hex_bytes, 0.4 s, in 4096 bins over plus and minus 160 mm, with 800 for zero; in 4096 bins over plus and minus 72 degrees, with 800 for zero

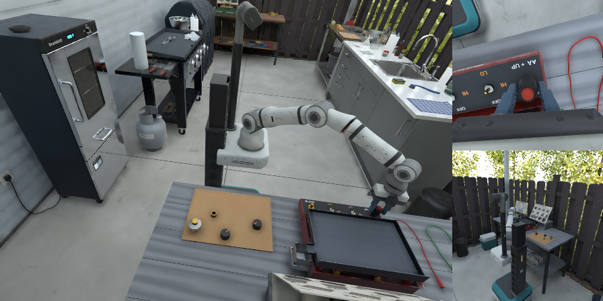R 683 770 611, 0 100 -1, 96 0 -27, 38. Base. Camera 1726, 4 63 78, 100 -7 0

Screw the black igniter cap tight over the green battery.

7FF8007FA7FB807258A77800800800
